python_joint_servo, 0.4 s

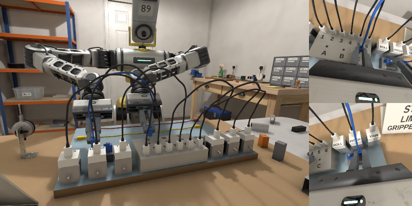R joints 90 55 -108 111 -149 52 80, 559 -224 85, 76 5 -64, 7 -100 0, 11. L joints 94 -2 -109 83 -136 76 103, 559 -67 103, 77 5 -64, 7 -100 1, 11. Torso joints 312. Base. Camera 1002 -168 285, -94 25 -22, 25 97 3
right.servo_j([1.569, 0.961, -1.890, 1.945, -2.600, 0.899, 1.390])
right.gripper.move(0.011)
left.servo_j([1.641, -0.038, -1.910, 1.443, -2.370, 1.318, 1.801])
left.gripper.move(0.011)
torso.move(0.312)
base.move(0.000, 0.000, 0.000)

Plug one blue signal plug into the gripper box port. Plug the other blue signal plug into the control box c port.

right.servo_j([1.547, 0.953, -1.889, 1.931, -2.622, 0.891, 1.402])
right.gripper.move(0.000)
left.servo_j([1.621, -0.050, -1.917, 1.420, -2.373, 1.316, 1.804])
left.gripper.move(0.000)
